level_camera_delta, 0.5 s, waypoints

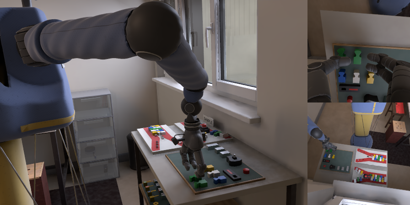R 120 493 960, 0 100 1, -25 -1 97, 40, tips 0 -32 158, 15 30 160, -15 30 160. Camera 537, -2 21 98, 100 7 0

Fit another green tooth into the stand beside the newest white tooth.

R501500497499500500501t500500500i500500500m500501500
